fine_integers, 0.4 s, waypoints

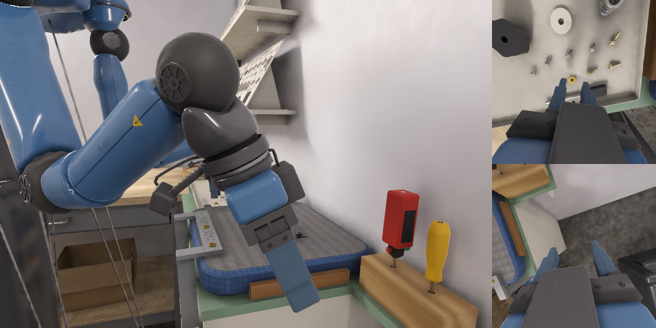R 549 -458 200, 42 4 -91, 10 -99 0, 64. L 399 374 47, 9 -2 -100, -19 -98 0, 30. Base. Camera 491 -733 368, 3 98 -17, 100 -3 1
54886,-45848,20009,-30409,-1588,-6759,6417,39923,37392,4742,31170,-3009,1429,2975,0,0,0

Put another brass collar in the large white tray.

54877,-45880,19998,-30406,-1588,-6760,6417,39078,22988,10722,31176,-3021,1460,3275,-11,6,1
